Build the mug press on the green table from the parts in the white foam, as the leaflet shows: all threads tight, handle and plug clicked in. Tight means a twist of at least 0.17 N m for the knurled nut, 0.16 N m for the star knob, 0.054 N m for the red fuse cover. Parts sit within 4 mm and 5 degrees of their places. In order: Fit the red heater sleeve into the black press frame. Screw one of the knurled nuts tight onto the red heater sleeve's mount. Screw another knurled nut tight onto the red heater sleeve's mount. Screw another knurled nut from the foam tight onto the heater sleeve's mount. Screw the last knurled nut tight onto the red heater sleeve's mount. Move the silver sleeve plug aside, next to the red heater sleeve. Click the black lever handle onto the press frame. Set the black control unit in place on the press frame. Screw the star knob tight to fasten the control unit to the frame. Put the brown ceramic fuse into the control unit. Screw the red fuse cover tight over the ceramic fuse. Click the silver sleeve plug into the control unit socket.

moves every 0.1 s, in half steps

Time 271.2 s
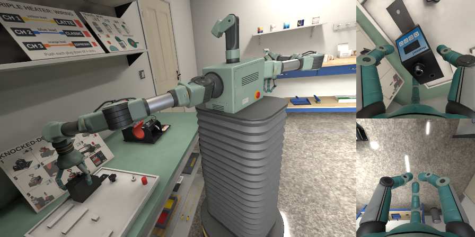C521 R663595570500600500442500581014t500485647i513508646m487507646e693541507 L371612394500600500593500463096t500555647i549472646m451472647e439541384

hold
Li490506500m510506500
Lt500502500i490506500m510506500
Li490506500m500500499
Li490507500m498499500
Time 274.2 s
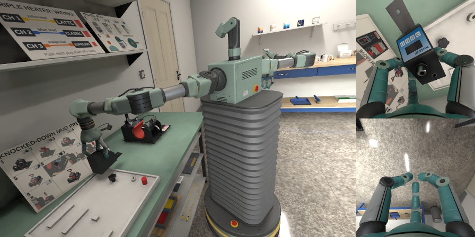C521 R675596601500600499442501581014t500485647i513508646m487507646e704541535 L383600424500600499593500463045t500549646i510482641m489482641e452540410

hold
hold
Li488525487m512524488
hold
hold
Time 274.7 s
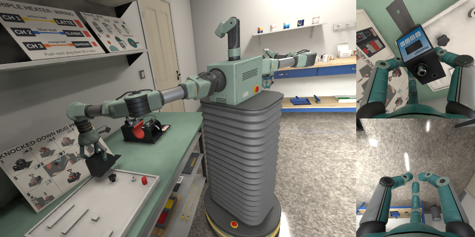C521 R674595598500600500442500581014t500485647i513508646m487507646e704541535 L382602421500600500593500464045t500549646i510482641m489482641e451540410

hold
hold
hold
Lm511524488
hold
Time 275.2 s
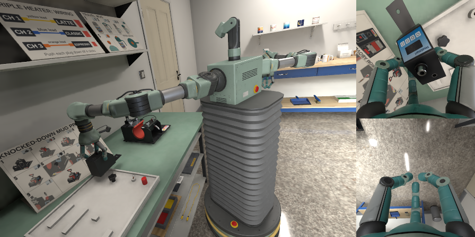C521 R674595598500600500442500581014t500485647i513508646m487507646e704541535 L382602421500600500593500464045t500549646i510482641m489482641e451540410

hold
hold
L515482522500508500500i489526488m510524489
L526474545500516500500
L543462577500526500500
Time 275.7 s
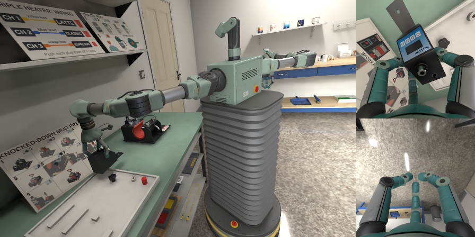C521 R674595598500600500442500581014t500485647i513508646m487507646e704541535 L384600426500600500591500459045t500549646i510482641m489482641e452540409

L556454599500534500500
L561448615500538500500
L564446617500540500500
L564446620499540499500
L565448619500540497500
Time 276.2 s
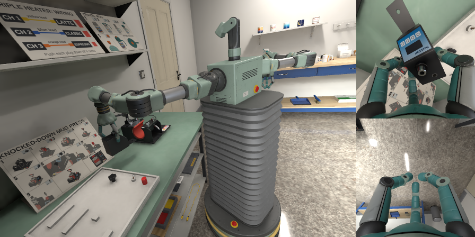C521 R674595598500600500442500581014t500485647i513508646m487507646e704541535 L396591450500600500576500435044t500549646i510482641m488482641e453540408

L565448619501540499500i490526488m509524490
L565448619501540499500
L564446620500542500500
L564446620500542500500e471462555
L564450620500542500500e470456562
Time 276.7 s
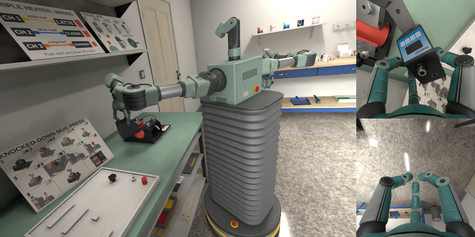C521 R674595598500600500442500581014t500485647i513508646m487507646e704541535 L409581475499600500553500415045t500549646i510482641m488482641e448535416

L565454619500540500500e472454566
L567460620500542497500e471456576
L565468622500542497500i491527488m508525490e471460585
L565476624501542499500e473462592
L567482626500542500500e476466597
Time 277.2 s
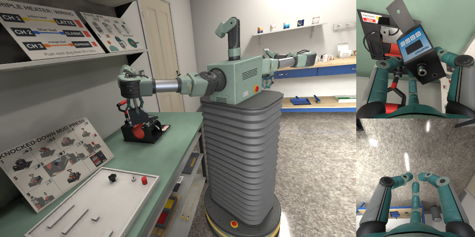C521 R674595599500600500442500581014t500485647i513508646m487507646e704541535 L423575501500600500525500403044t500549647i510482641m488482641e442526432

L568484624500544500500e480468606
L567488623500544500500e484472610
L562494613500540500500e489476604
L554500601501534499500
L542502573501526499500
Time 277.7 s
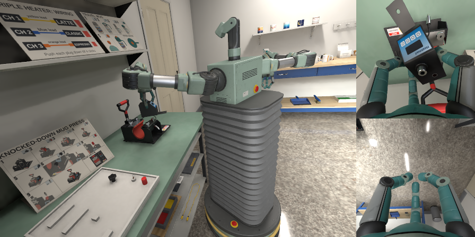C521 R674595599500600500442500581014t500485647i513508646m487507646e704541535 L435574524500600499499499400044t500549647i510482641m488482641e439520454

L529504551501518499500
L528512550500518500500i492527488m507525490
L534524564500522500500
L544544583500528500500
L551560595500532500500
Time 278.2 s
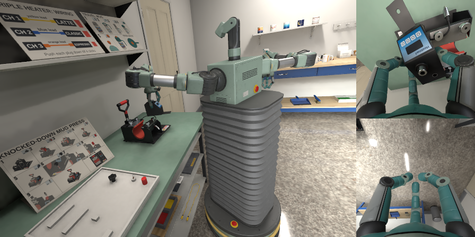C521 R674595598500600500442500581014t500485647i513508646m487507646e704541535 L443581540500600499480500402044t500550647i510483641m488483641e439522468

L554570601501534501500
L553572597501534501500
L540568575501526501500i493527489m506525491
L526560545500518500500
L512538519
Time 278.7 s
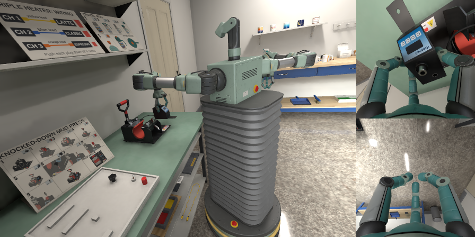C521 R674595599500600500442500581014t500485647i513508646m487507646e704541535 L452596557500600499461499408044t500550647i510483641m488483642e441530487

L504516504
hold
hold
hold
hold
hold
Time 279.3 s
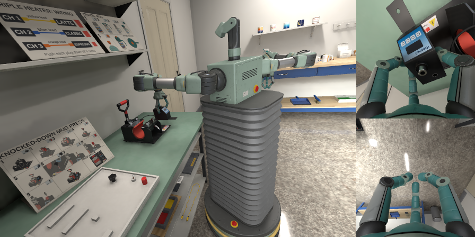C521 R674595599500600500442500581014t500485647i513508646m487507646e704541535 L452598557500600500460500408044t500550647i510483641m488483642e441531488

Li494528489m505525491
L498494496
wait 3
L479500500500500503500
L455504502
L434510505
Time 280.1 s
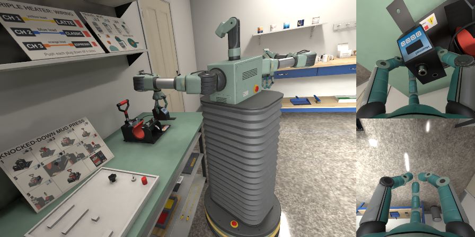C521 R674595599500600500442500581014t500485647i513508646m487507646e704541535 L449599557499600500461500408044t500550647i510483641m488483642e441532488

L423512508499502501500i495528489m504525491
L418514510
L416512510499500504500
L416512510499500504500
L417514508
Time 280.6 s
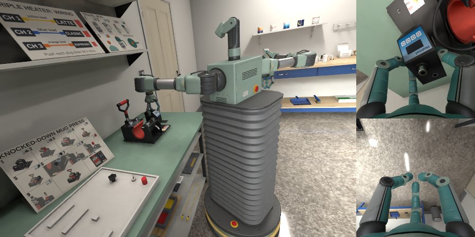C521 R674595599500600500442500581014t500485647i513508646m487507646e704541535 L431603560498600499460498408044t500550647i511483641m488483642e442534491

L423514508499500504500
L432514506
L452516505i496528490m503525492
L473522500500500503500
L490524499
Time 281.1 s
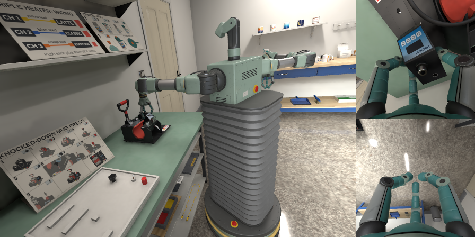C521 R674595599500600500442500581014t500485647i513508646m487507646e704541535 L419608562497600499460498408044t500550647i511483641m488483642e444538497

L497522497
L500522497
L501520496
hold
L500504497
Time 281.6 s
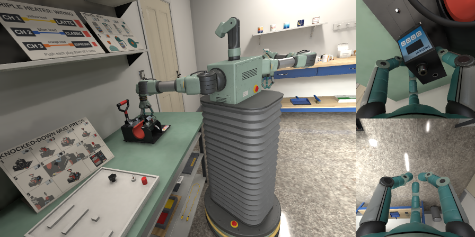C521 R674595599500600500442500581014t500485647i513508646m487507646e704541535 L418613562496600499460497408044t500551647i511483641m488484642e445541497

Lm503526491
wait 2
L500500497t500468492i495520493m504519494
Lt500489499i498505499m502505499
Lt500501500i501500500m499500500
Lt500502500i502499500m498499500
Lt500503500i503499500m496499500
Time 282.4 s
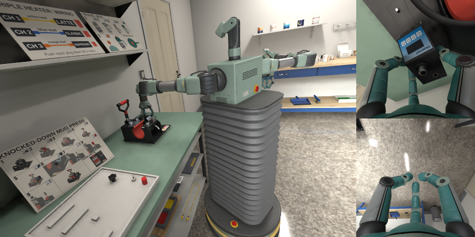C521 R674595599500600500442500581014t500485647i513508646m487507646e704541535 L418613562496600499460497408049t500554646i511482641m487482642e445542498

L501500496t500503500i504499500m495499500
Lt500511500i525490504m475490504
Lt500510500i536489504m468489504
Lt500504500i528493504m475493504
Lt500497500i515498501
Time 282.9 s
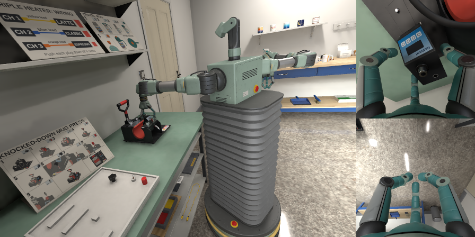C521 R674595599500600500442500581014t500485647i513508646m487507646e704541535 L418614562496600498460497408093t500563647i543473646m457473646e445542498

L500494497t500494500
L500482497t500493500
L500464497t500493500m499501500
L500444497
L500430497t500497500m499500500
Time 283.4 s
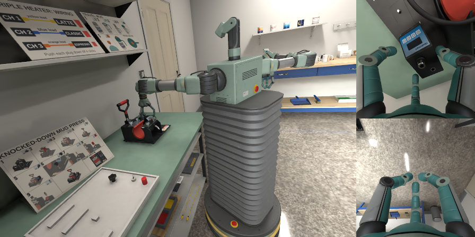C521 R674595599500600500442500581014t500485647i513508646m487507646e704541535 L418608562496600499460497408089t500554647i545473646m455474647e444539497

L500430497
L501442496
L501464496
hold
L500492497
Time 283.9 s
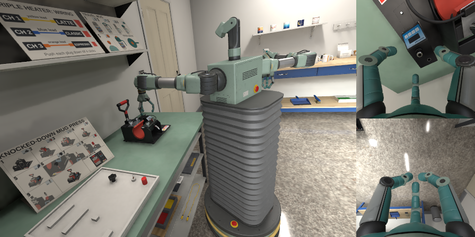C521 R674595599500600500442500581014t500485647i513508646m487507646e704541535 L418599562496600499460497408088t500553647i545473646m455474647e444533496

hold
hold
hold
L505484480t500492500i493505500m507504500
L508472459501498499500t500488500i490507500m510506500
L513464423501496499500t500488500i490507500m510506500
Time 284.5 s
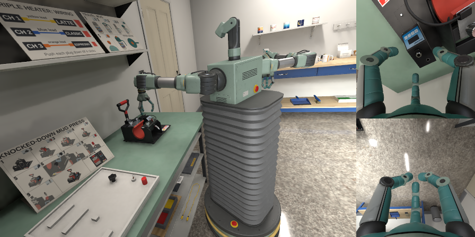C521 R674595599500600500442500581014t500485647i513508646m487507646e704541535 L419597560496600499460497408077t500547647i540477646m460476647e443531494

L519466393501494499500t500488500i490506500m510506500
L522468372501492499500t500488500i490506500m510506500
L525470363500490500500t500496499i495503499m505503499
L523472362499490499500t500486496i482510494m518510494
L523476362499490499500t500499500i498501500m502501500
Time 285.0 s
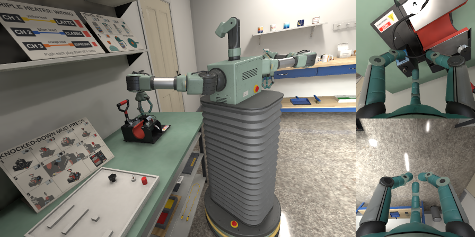C521 R674595598500600500442500581014t500485647i513508646m487507646e704541535 L423590535496600499465498406047t500532646i527485645m473484646e438527466

L519484360500490497500t500488497i487507496m513508496e505496367
L515492359500490497500t500503502i505497503m495498503
L510502358500490497500
L507510358500490497500
L506514360499490499500m497498501
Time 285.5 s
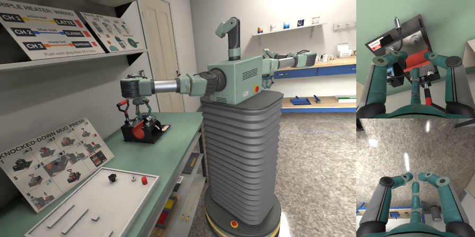C521 R674595599500600500442500581014t500485647i513508646m487507646e704541535 L425589505497600499472499404042t500530646i525486646m475486647e440529436

L505518361500490500500
L499518361500490500500
L495520360499490499500
L488520362499490499500
L482520362499490499500
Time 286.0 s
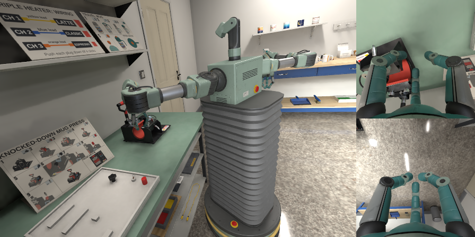C521 R674595599500600500442500581014t500485647i513508646m487507646e704541535 L425594476498600500479499402044t500530646i526485646m474485647e451539411

L475520364500488500500
L472520364500488500500
L470520364500488500500e562538435
L467520364499490499500e557538446
L460520366499490499500
